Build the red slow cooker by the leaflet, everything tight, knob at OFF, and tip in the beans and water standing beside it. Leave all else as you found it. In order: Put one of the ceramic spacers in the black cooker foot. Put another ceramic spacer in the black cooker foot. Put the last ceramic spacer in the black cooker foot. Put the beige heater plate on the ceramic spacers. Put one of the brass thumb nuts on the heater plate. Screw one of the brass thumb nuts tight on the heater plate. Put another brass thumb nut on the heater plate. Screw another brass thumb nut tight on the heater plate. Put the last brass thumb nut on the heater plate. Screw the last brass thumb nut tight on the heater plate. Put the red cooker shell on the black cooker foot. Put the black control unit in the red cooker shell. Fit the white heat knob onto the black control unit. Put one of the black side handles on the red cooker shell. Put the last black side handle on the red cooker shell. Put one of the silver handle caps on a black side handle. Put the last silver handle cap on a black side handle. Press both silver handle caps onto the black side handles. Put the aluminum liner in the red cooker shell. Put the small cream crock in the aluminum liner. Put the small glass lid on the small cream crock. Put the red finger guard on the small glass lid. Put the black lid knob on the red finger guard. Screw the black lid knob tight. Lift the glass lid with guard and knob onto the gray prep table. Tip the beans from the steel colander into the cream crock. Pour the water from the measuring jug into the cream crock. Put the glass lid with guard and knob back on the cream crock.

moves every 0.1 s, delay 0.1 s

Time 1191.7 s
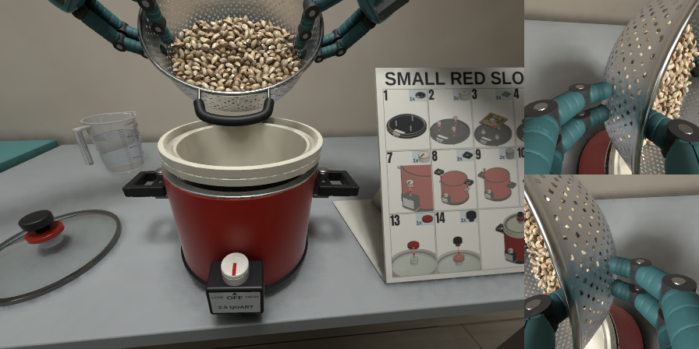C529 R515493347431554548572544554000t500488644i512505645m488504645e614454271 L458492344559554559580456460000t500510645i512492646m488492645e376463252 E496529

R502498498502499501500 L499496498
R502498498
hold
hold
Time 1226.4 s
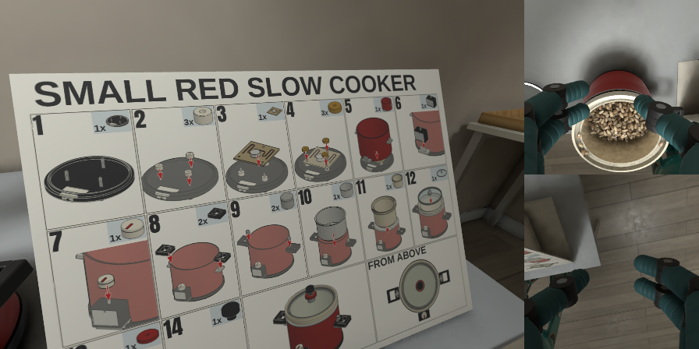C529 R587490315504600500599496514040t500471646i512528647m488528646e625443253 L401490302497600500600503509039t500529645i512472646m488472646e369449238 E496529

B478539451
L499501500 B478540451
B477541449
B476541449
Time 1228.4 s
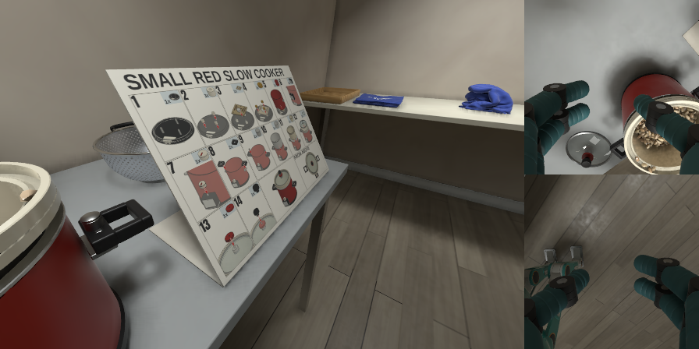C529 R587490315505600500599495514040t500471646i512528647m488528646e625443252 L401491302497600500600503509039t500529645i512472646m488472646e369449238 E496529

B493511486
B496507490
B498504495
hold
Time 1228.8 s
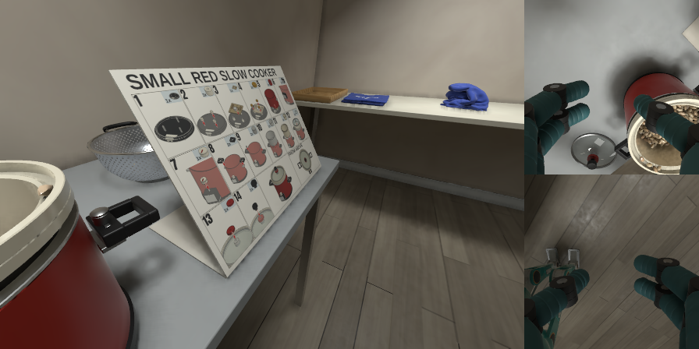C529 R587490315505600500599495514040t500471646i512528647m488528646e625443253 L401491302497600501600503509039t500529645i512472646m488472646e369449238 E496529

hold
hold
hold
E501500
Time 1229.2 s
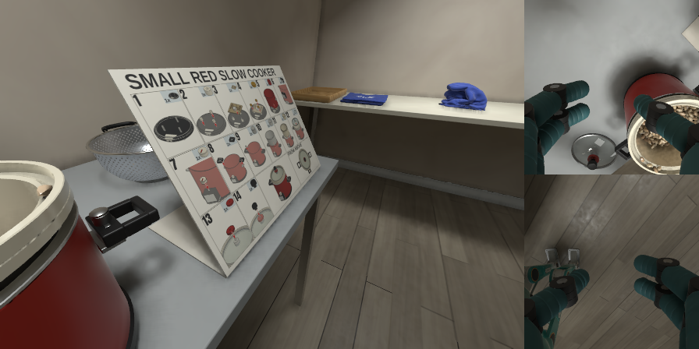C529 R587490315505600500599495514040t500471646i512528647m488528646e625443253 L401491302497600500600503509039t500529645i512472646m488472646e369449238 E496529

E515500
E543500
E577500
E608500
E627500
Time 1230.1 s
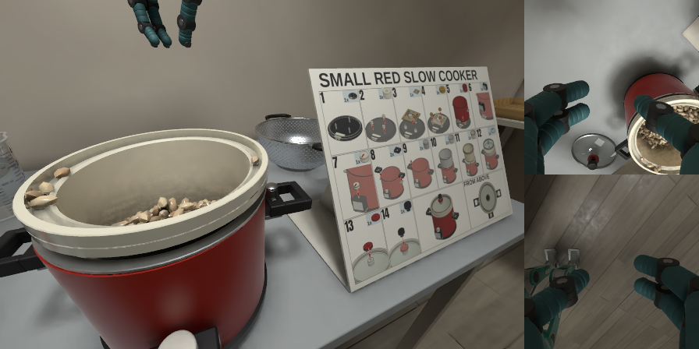C529 R623490233503600497583495444040t500471646i512528647m488528646e610443162 L477491348498600503580503440039t500529645i512472646m488472646e410449322 E538529

hold
hold
hold
hold
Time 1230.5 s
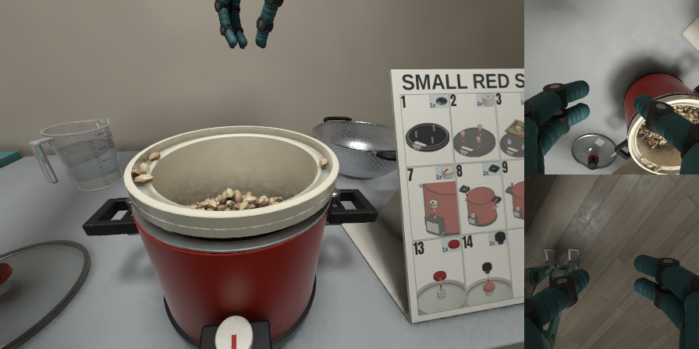C529 R623490217503600496575495434040t500471646i512528647m488528646e601443147 L493491350498600503571503430039t500529645i512472646m488472646e423449333 E546529

hold
hold
L492505503499491503500t500505500i500495500m500495500
L482511506499481507500t500514500i500486500m500486500
L470517509499470512500t500521500i500479500m500479500
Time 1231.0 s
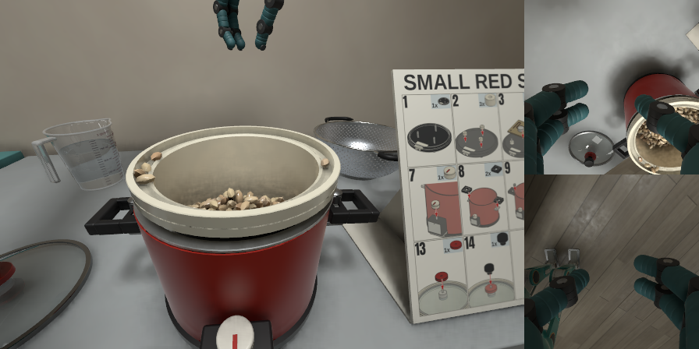C529 R623490217503600496575496434040t500471646i512528647m488528646e601443147 L491492351495600502577505436044t500531645i512470646m488470646e423449333 E546529

L462521512501462516500t500526500i500474500m500474500
L456525514503456520500t500528500i500475500m500475500
L453528515506453522500t500524500i500475500m500475500
L453528516510453523500e499506501
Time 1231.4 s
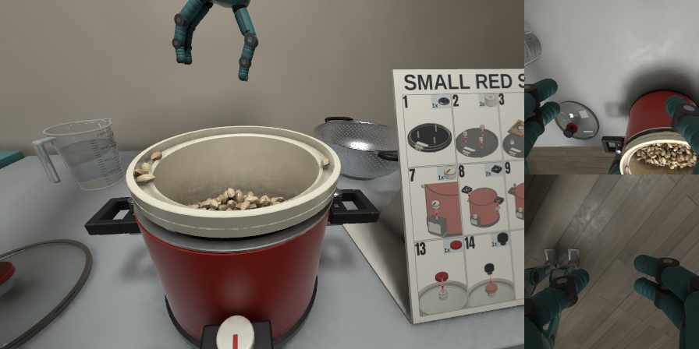C529 R623490217503600496575496434040t500471646i512528647m488528646e601443147 L471503356468594493595532497113t500567646i512436647m488436647e421452333 E546529

L453528516514455524500i500490499m500490499e499502500
L452528515517457526500t500505499e503500501
L452528515520459527500t500502500e505504502
L452529515523461528500i500499500e510505504
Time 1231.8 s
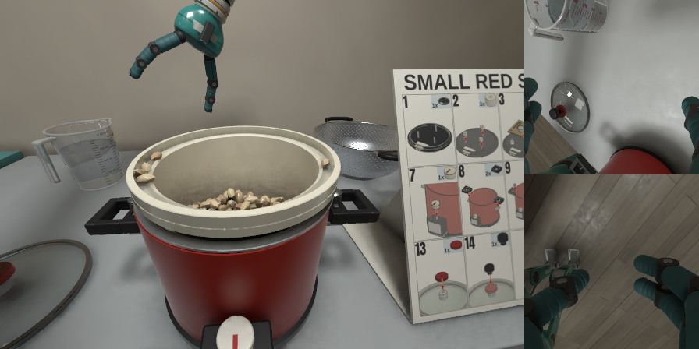C529 R623490216503600496575495434040t500471646i512528647m488528646e601443147 L449515363442580484558554561126t500575645i512427646m488427647e422453333 E546529

L452529515525463528500e513506505
L452529515528466529500e516509506
L452528515530469530500e517516506
L455527514530474529500e518521506
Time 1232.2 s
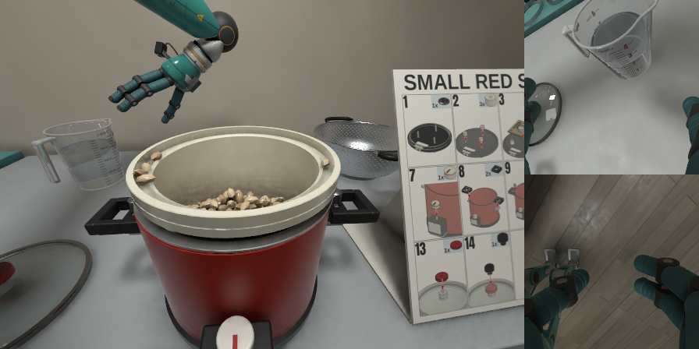C529 R623490217503600496575495434040t500471646i512528647m488528646e601443147 L428527369422558476496534594126t500575646i512426646m488427646e428457335 E546529

L461525512528479526500e519523505
L474522508519487517500e516521505
L487518504510494509500
L495511501
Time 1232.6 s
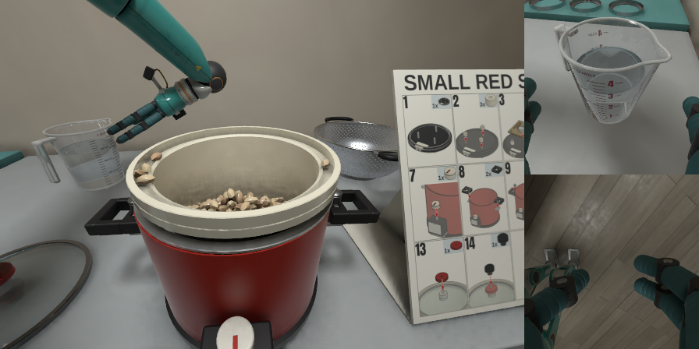C529 R623490217503600496575495434040t500471646i512528647m488528646e601442147 L416534372414543472471502596126t500575646i512426646m488427646e434464337 E546529

L499503501
L500500500
L500501500500500500500
hold
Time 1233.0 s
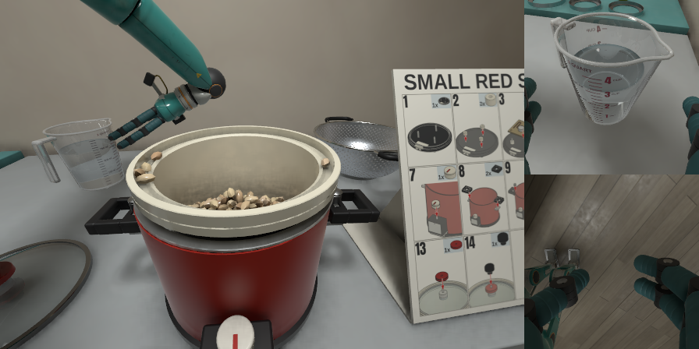C529 R623490217503600496575495434040t500471646i512528647m488528646e601443147 L415536372413542473470500595126t500575646i512426646m488427646e435467337 E546529

hold
L493503496
L485507491
L479510489
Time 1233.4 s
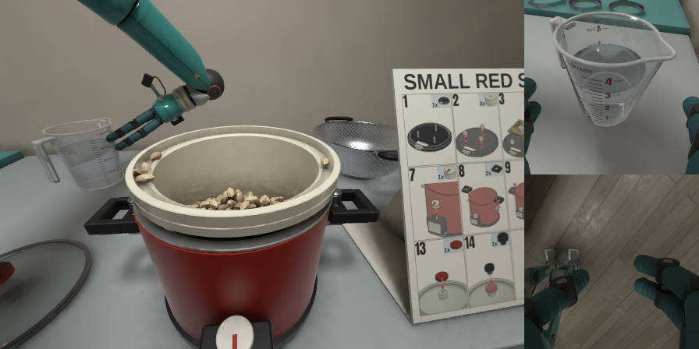C529 R623490217503600496575496434040t500471646i512528647m488528646e601443147 L413537371413542473470500595126t500575646i512426646m488427646e434467337 E546529

L477511490501500499500
L477511492
L477511492500500500500
L478511493
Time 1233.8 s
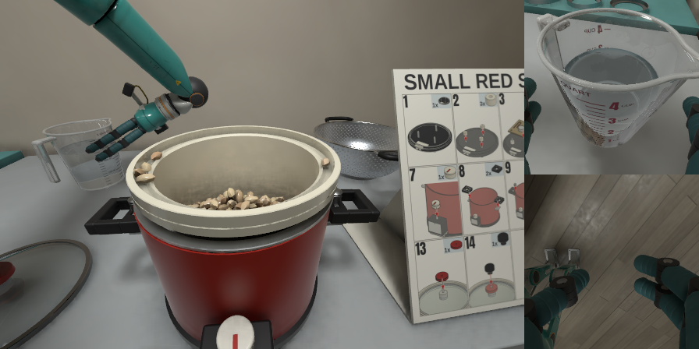C529 R623490217503600496575496434040t500471646i512528647m488528646e601443147 L403543367414543473470500595126t500575646i512426646m488427646e426466336 E546529

L478511493
L480510494
L484508495
L491504497
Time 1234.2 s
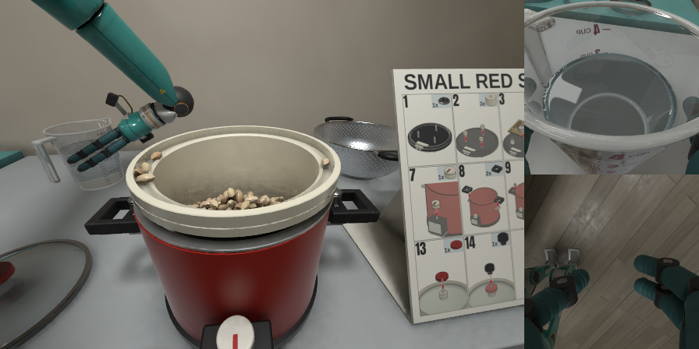C529 R623490217503600496575496434040t500471646i512528647m488528646e601443147 L395546364413542473470500596126t500575646i512426646m488427646e423467335 E546529

hold
L500500500
Lt500496499i500505500m500505500
Lt500488499i500512500m500512500
Lt500489500i500512500m500512500
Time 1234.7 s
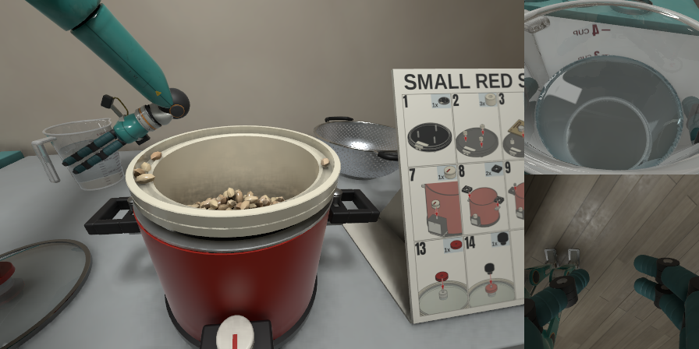C529 R623490217503600496575495434040t500471646i512528647m488528646e601443147 L394547364413542473470500596120t500569646i512432647m488432647e421467334 E546529

Lt500490500i500511500m500511500
Lt500493500m500511500
Lt500494500i500498500m500499500
Lt500499502i500505501m500504501
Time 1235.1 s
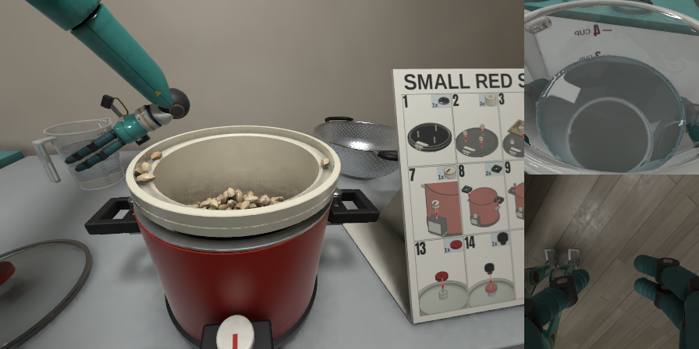C529 R623490217503600496575495434040t500471646i512528647m488528646e601443147 L393547364413542473470500596105t500561645i512439647m488440646e421467334 E546529

Lt500486503i500516502m500515502
Lt500473502i500528501m500527501
Lt500468501i500528501m500528501
Lt500466499i500530500m500530499
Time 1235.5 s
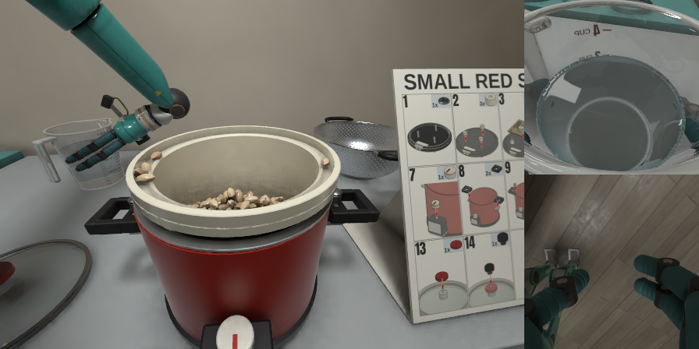C529 R623490217503600496575495434040t500471646i512528647m488528646e601443147 L394547364414543473470500596102t500560647i512441647m488441647e421467334 E546529

hold
hold
hold
hold
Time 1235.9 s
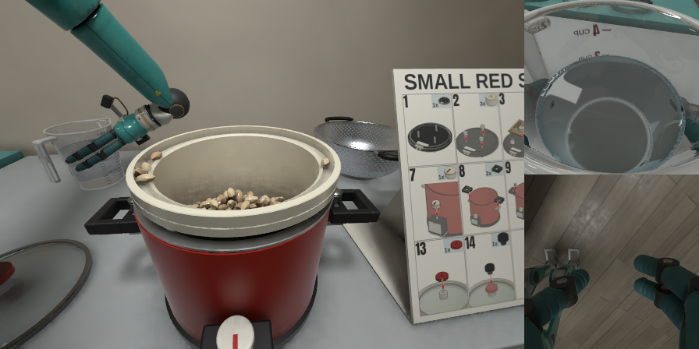C529 R623490217503600496575495434040t500471646i512528647m488528646e601443147 L393547364414543473470500595102t500560646i512441647m488441647e421467334 E546529

L501497499
L501493497500499500500
L502487492500497500500
L504483485500494500500
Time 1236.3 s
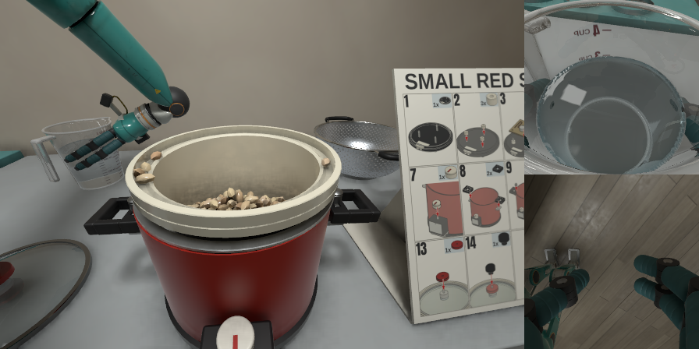C529 R623490217503600496575495434040t500471646i512528647m488528646e601442147 L394545362414543471469500595102t500560646i512441647m488441647e420465334 E546529

L507480477500490500500
L509481471500487501500
L511483467500484501500
L512485465500482500500
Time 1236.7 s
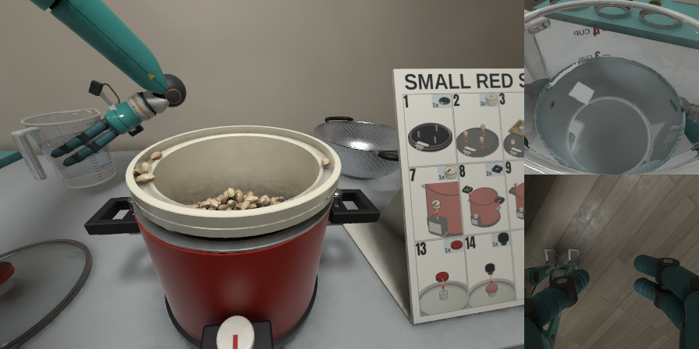C529 R623490217503600496575495434040t500471646i512528647m488528646e601443147 L398538350420543457452499588102t500560646i512441647m488441647e415460332 E546529

L512486466499480500500
L511487468499480500500
L511488472499481500500
L511488474499481500500
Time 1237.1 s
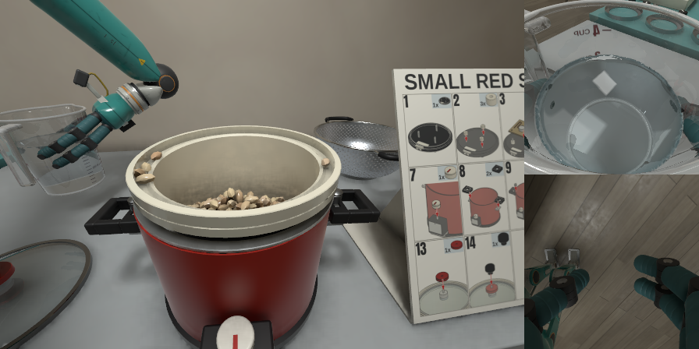C529 R623490217503600496575495434040t500471646i512528647m488528646e601443147 L402534338433543439432500574102t500560646i512441647m488441647e411457330 E546529

L512489476500480500500
L512488477500481500500
L512487479499481500500
L512487480499481500500
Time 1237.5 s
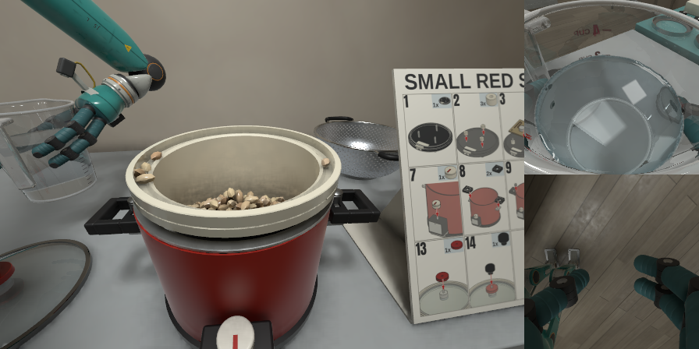C529 R623490217503600496575495434040t500471646i512528647m488528646e601443147 L408529326456543421413500549102t500560646i512441647m488441647e404454326 E546529

L512486482500481500500
L513484483500481500500
L514482484500481499500
L515480484500481499500
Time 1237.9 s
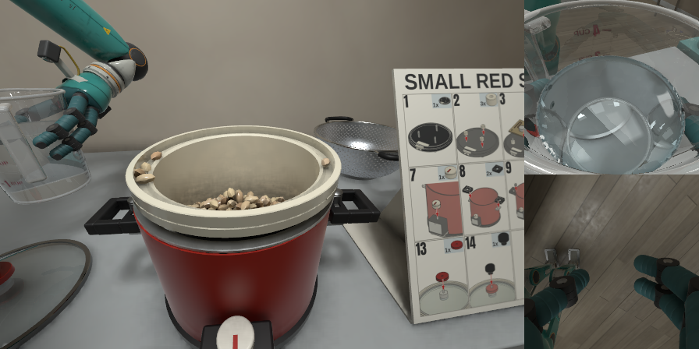C529 R623490217503600496575495434040t500471646i512528647m488528646e601443147 L413524319476543413404500526102t500560646i512441647m488441647e400451322 E546529

L516477486499481500500
L517475487499481500500
L520470488500481500500
L524466489500482500500
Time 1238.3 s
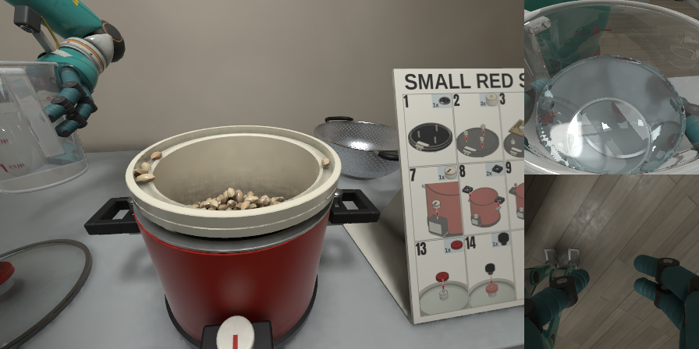C529 R623490217503600496575495434040t500471646i512528647m488528646e601443147 L422513312504543410400500495102t500560646i512441647m488441647e390444312 E546529

L530464490500484500500e482493478
L534465491499486499500e486496482
L538467491499489499500e491498488
L540470491499492500500
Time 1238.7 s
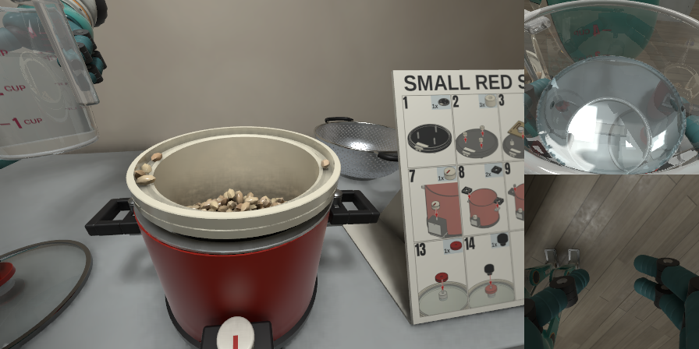C529 R623490217503600496575495434040t500471646i512528647m488528646e601443147 L435500309522543412403500476102t500560646i512441647m488441647e385442306 E546529

L544474491500495500500
L546478490500497500500
L547482489500500500500
L549485489500502499500
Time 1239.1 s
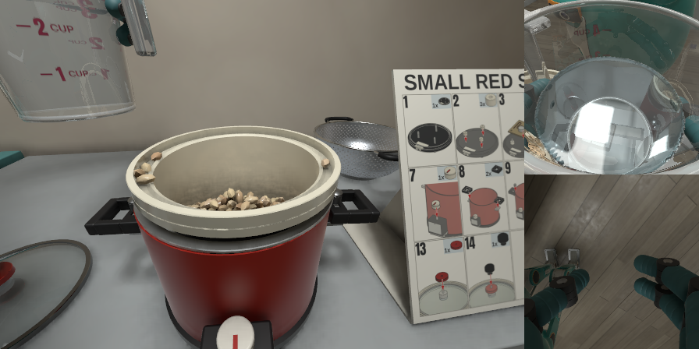C529 R623490217503600496575495434040t500471646i512528647m488528646e601443147 L454490305527543414405500470102t500560646i512441647m488441647e386442306 E546529

L549489490500503499500
L549491489500504500500
L549493488500504500500
L550495488500505499500
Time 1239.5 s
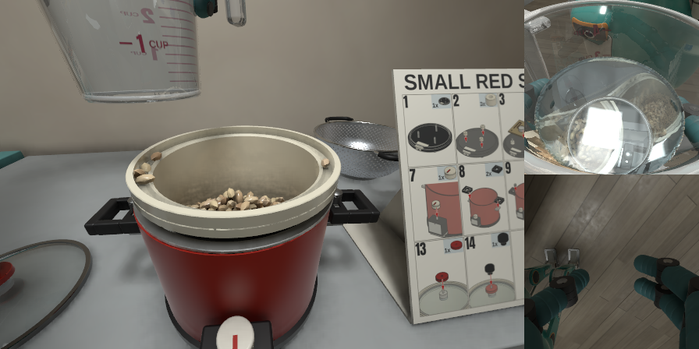C529 R623490217503600496575495434040t500471646i512528647m488528646e601443147 L477486299521543412403500476102t500560646i512441647m488441647e399444319 E546529

L551498487500505499500e544504529
L551499487500505500500e547501525
L549501486500505500500
L548504486500505500500
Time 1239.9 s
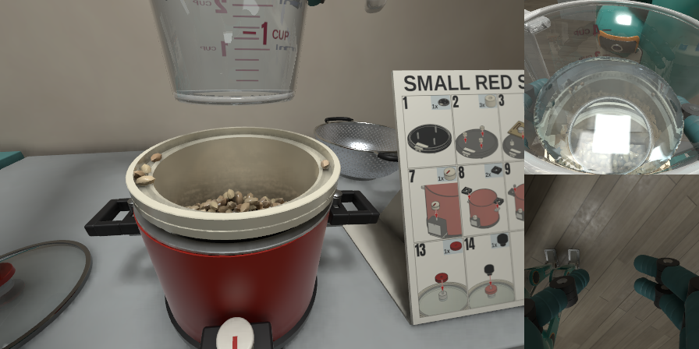C529 R623490217503600496575495434040t500471646i512528647m488528646e601443147 L499486293514542410401500485102t500560646i512441647m488441647e420445331 E546529

L548505485501504499500
L546508484501503499500
L541510485500502500500
L536512486500501500500e540503503
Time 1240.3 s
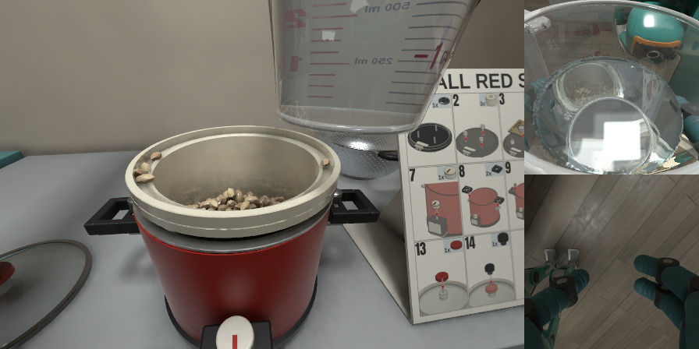C529 R623490217503600496575495434040t500471646i512528647m488528646e601443147 L516490287509542410401500490102t500560646i512441647m488441647e436448335 E546529

L527512488e531498500
L520510490e523495498
L512507493e514495498
L507504496e507495498
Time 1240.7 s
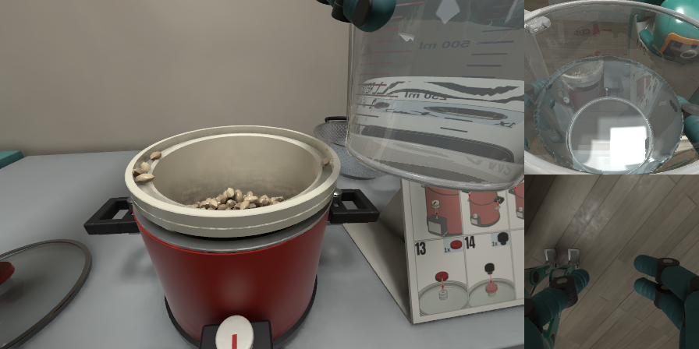C529 R623490216503600496575495434040t500471646i512528647m488528646e601443147 L527495282508542410400500491102t500560646i512441647m488441647e450448336 E546529

L503502499500499500500e503497499
hold
hold
hold
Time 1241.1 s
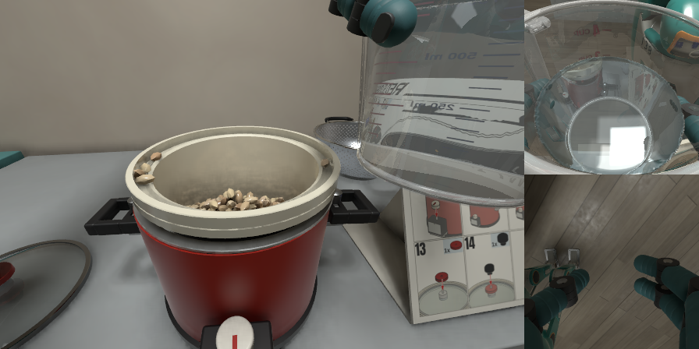C529 R623490217503600496575495434040t500471646i512528647m488528646e601443147 L529496282509542410401500490102t500560646i512441647m488441647e453447335 E546529

L498500500499500497500
L497502501498500494500
L495504502496500491500
L494504503495500488500
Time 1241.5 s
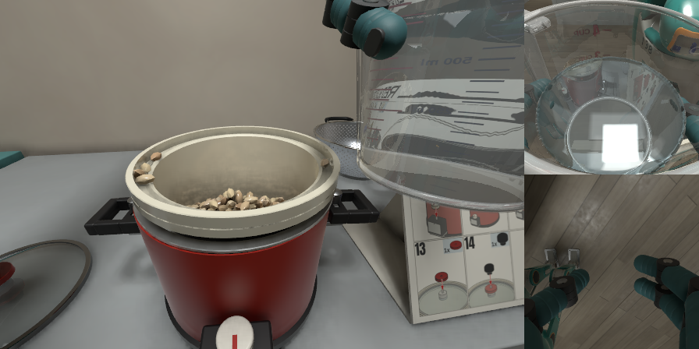C529 R623490217503600496575496434040t500471646i512528647m488528646e601443147 L528497282512540409401506490102t500560646i512441647m488441647e451449335 E546529

L493505504494500487500
L493505504494500487500
L493505503494500487500
L493504503494500487500
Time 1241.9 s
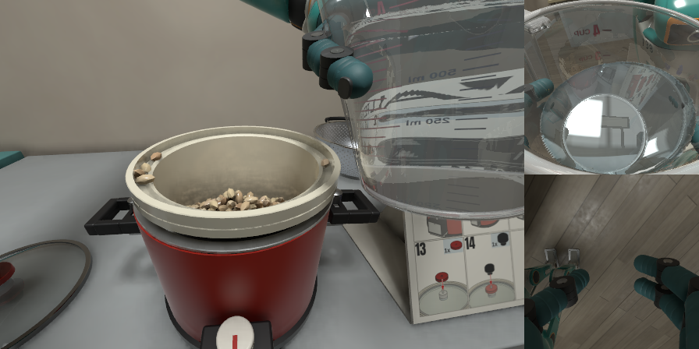C529 R623490217503600496575496434040t500471646i512528647m488528646e601443147 L525500284519527406404526488102t500560646i512441647m488442647e444456337 E546529

L493503503495500488500
L494502502495500489500
L497499501496500491500
L500497500497500492500
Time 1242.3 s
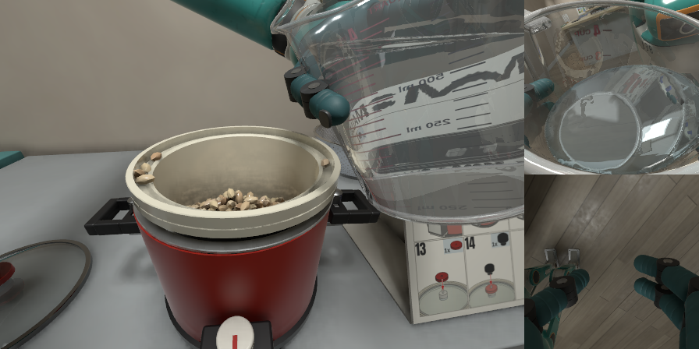C529 R623490217503600496575495434040t500471646i512528647m488528646e601443147 L523501284522518404409538486102t500560646i512441647m488442647e441461337 E546529

L501495500497500493500
L500496500497500493500
L499496500497500493500
L499496500496500493500
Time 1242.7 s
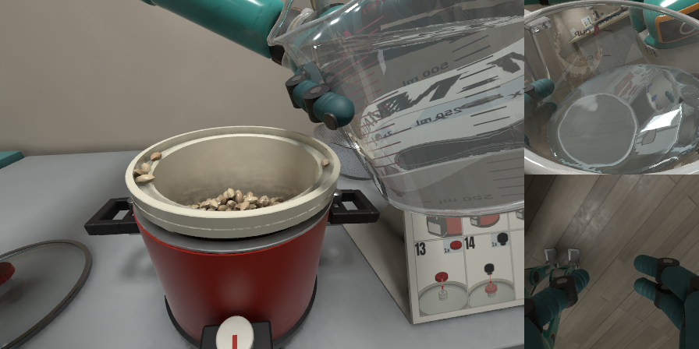C529 R623490217503600496575495434040t500471646i512528647m488528646e601443147 L523500285524512404413547484102t500561646i512441647m488442647e440464337 E546529

L500496500496500493500
L500496500497500493500
L499495500497500493500
L499496500497500493500
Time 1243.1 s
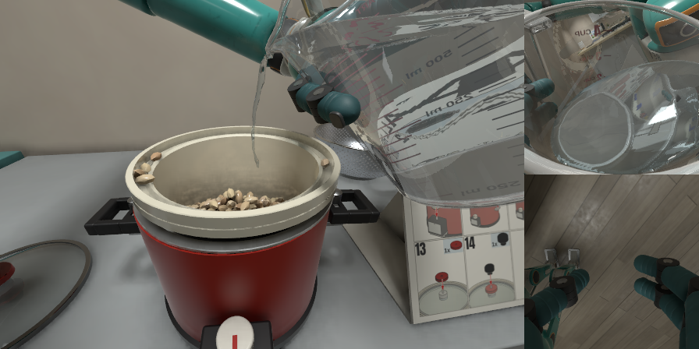C529 R623490217503600496575495434040t500471646i512528647m488528646e601443147 L523498285525504403419555482102t500561646i512442647m488442647e440466338 E546529

L499496500497500493500
L499496500497500493500
L498496500497500493500
L498496500497500493500
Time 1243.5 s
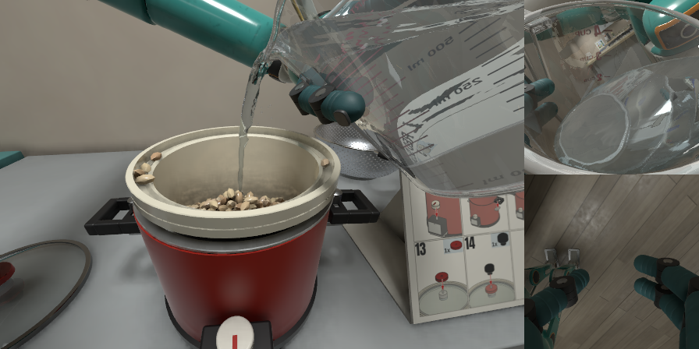C529 R623490217503600496575495434040t500471646i512528647m488528646e601443147 L522497285525497403425563479102t500561646i512442647m488442647e439470337 E546529

L498496500497500493500
L498496500497500493500
L498496501496500493500
L498496501496500492500i500527500m500529500
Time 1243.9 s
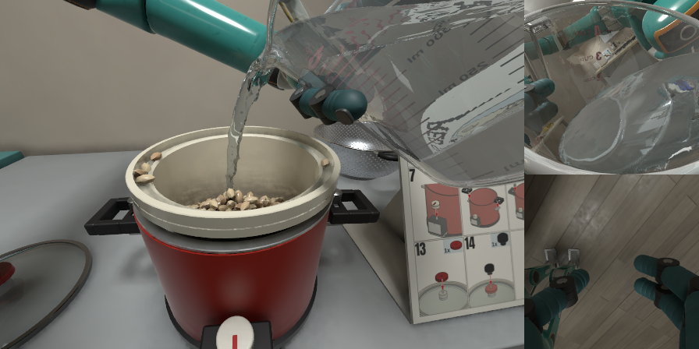C529 R623490217503600496575495434040t500471646i512528647m488528646e601443147 L521496285524489403432569476102t500561646i512442647m488442647e439473337 E546529

L498496501497500492500
L498497501497500493500
L497496500497500493500
L496497500496500492500
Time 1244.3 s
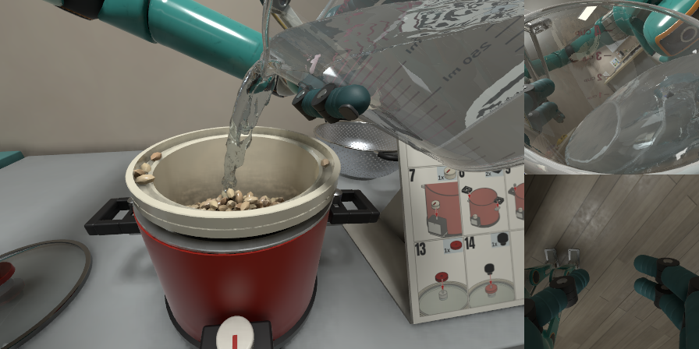C529 R623490217503600496575495434040t500471646i512528647m488528646e601443147 L520495286523483404439574473102t500561646i512442647m488442647e439475337 E546529

L496496501496500491500
L497497502496500492500
L497496502497500492500
L496497501497500491500
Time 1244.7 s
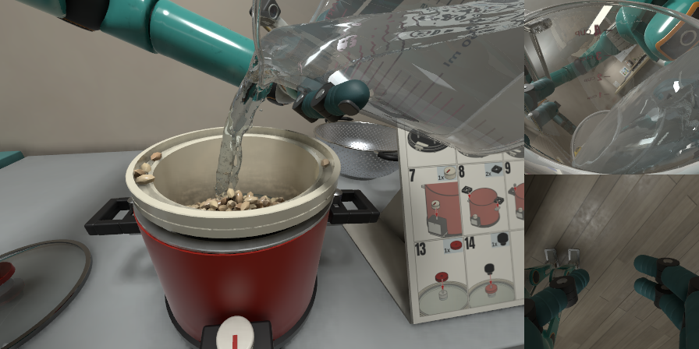C529 R623490217503600496575495434040t500471646i512528647m488528646e601443147 L519493286520476405448579468102t500561646i512442647m488442647e439478337 E546529

L495496501496500491500e502505500
L495494502495500490500e502504500
L494492502495500490500
L494492502495500489500
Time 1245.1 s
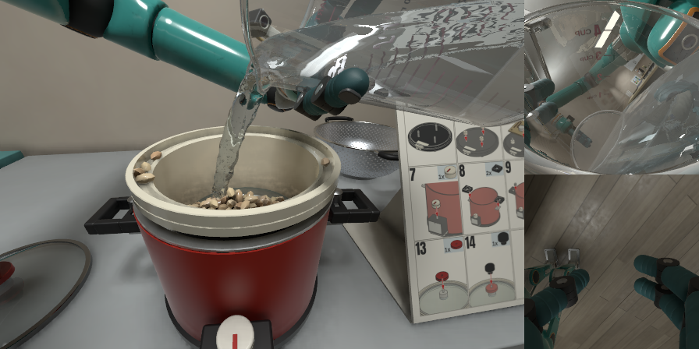C529 R623490217503600496575495434040t500471646i512528647m488528646e601443147 L517491287516467407460584463102t500561646i512442647m488442647e439480337 E546529

L493494503495500489500
L492494503495500489500
L492494503495500488500
L492494503495500488500
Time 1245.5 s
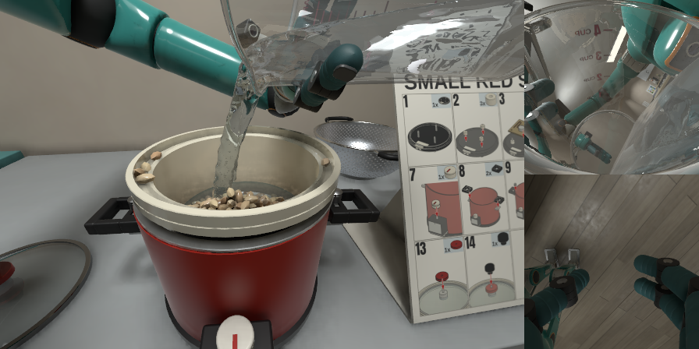C529 R623490217503600496575495434040t500471646i512528647m488528646e601443147 L513488288510459410473586457102t500561646i512442647m488442647e439483336 E546529

L493495503495501489500
L493495503495501490500
L495497502496500493500
L496498502498500495500
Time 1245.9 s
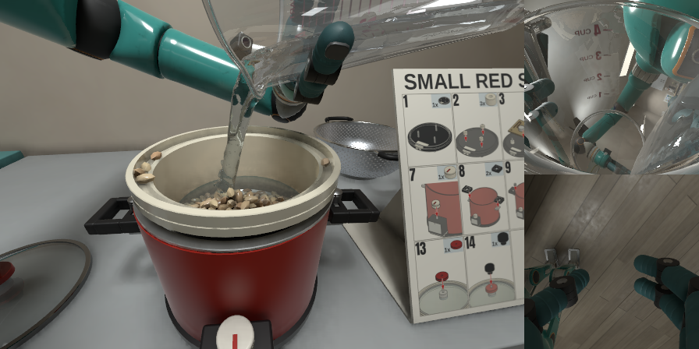C529 R623490217503600496575495434040t500471646i512528647m488528646e601443147 L510486290502451413487586451102t500561646i512442647m488442647e440487335 E546529

hold
L499499500500500499500
hold
hold
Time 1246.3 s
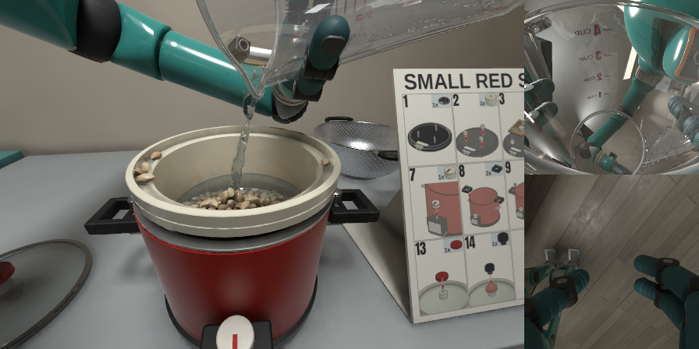C529 R623490217503600496575495434040t500471646i512528647m488528646e601443147 L509485290501450413490586450102t500561646i512442647m488442647e440488335 E546529

hold
hold
hold
hold
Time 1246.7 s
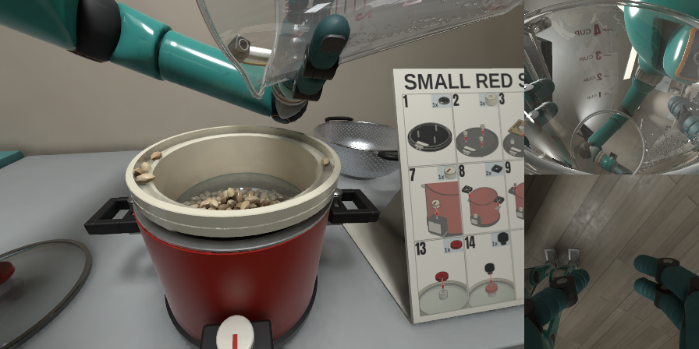C529 R623490217503600496575495434040t500471646i512528647m488528646e601443147 L509485290501450413490586450102t500561646i512442647m488442647e440488335 E546529

hold
hold
hold
hold
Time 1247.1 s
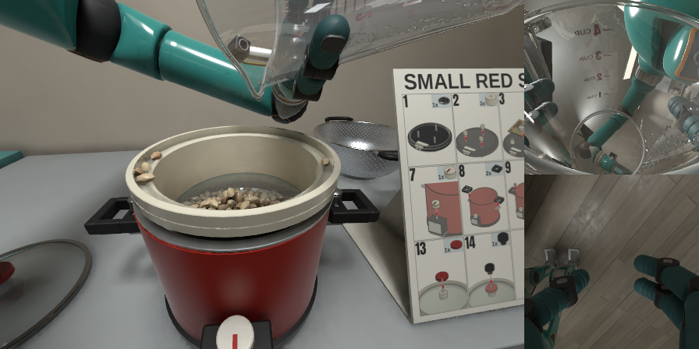C529 R623490217503600496575495434040t500471646i512528647m488528646e601443147 L509485290501450413490586450102t500561646i512442647m488442647e440488335 E546529

hold
hold
L500500500501500502500
L499500501502500506500
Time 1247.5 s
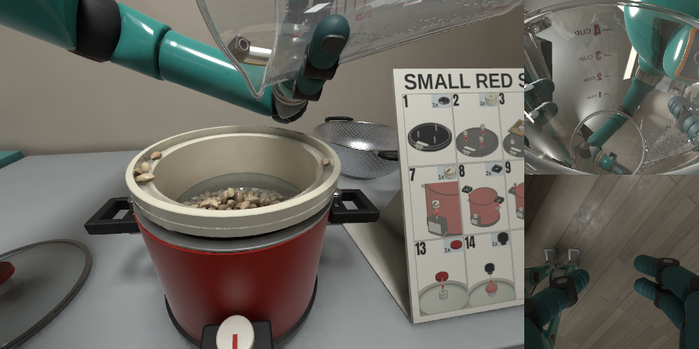C529 R623490217503600496575495434040t500471646i512528647m488528646e601443147 L509486290501450413489586450102t500561646i512442647m488442647e440488335 E546529

L497500501505500511500
L495500501507500515500
L493499502509499520500
L491499503511499524500
